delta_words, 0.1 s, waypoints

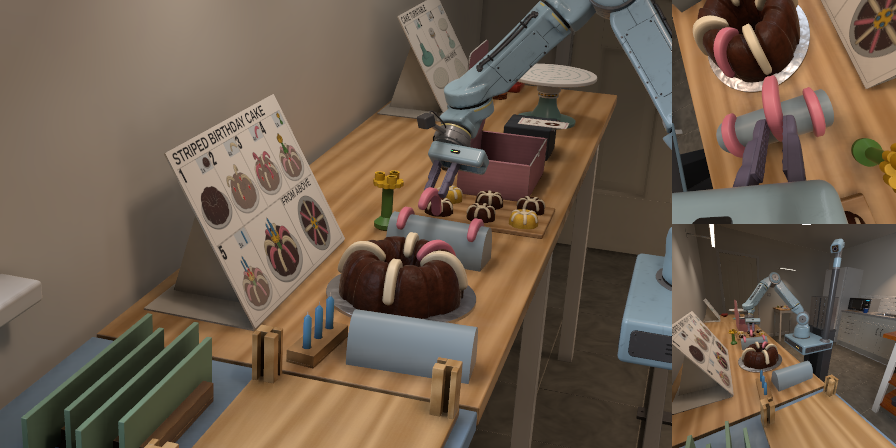R 198 631 1914, -35 71 -61, -86 0 51, 17. Base. Camera 753, 1 35 94, 100 -4 0

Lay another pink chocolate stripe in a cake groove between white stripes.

R left 3 up 21 near 56 cw 23 close 3 B500500500
